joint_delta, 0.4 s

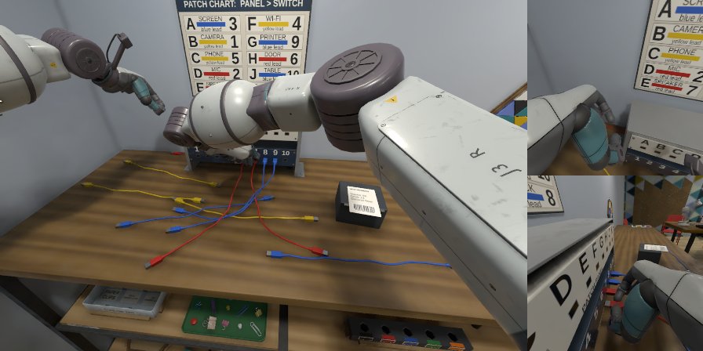R joints 137 -1 -119 63 -102 104 -3, 921 4 77, 50 -19 -85, -31 -95 3, 1, tips 24 42 133, 27 71 136, 9 56 78. L joints 143 49 -102 81 -94 46 -112, 979 256 251, 19 -53 -83, -94 -34 -1, 14, tips 24 -34 133, 26 -82 135, 9 -54 93. Torso joints 294. Base. Head -5 34. Camera 262 -8 462, 83 -7 -56, -9 -100 0

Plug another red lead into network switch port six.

R496495498478497495485499t502510495i502489494m500500500 L500499500499500500499499t500500500i499500499m500500499 B500500500 E500500
